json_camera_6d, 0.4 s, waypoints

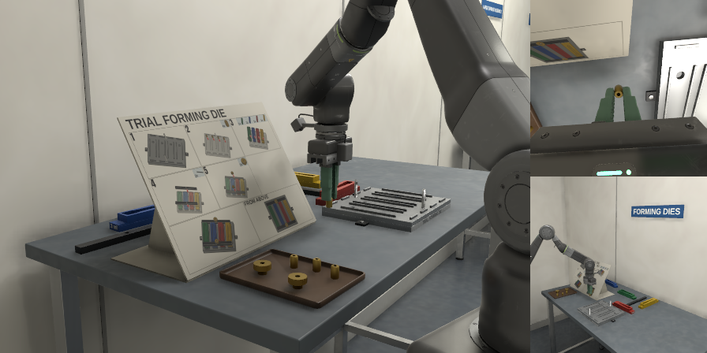R 138 38 1176, 0 98 20, 60 -16 79, 12. Base. Camera 358, 0 -98 -21
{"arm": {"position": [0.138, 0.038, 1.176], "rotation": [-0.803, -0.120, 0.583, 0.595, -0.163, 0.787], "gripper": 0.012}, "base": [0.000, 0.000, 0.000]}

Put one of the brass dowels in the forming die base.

{"arm": {"position": [0.195, 0.032, 1.259], "rotation": [-0.803, -0.121, 0.583, 0.596, -0.169, 0.785], "gripper": 0.000}, "base": [0.000, 0.000, 0.000]}
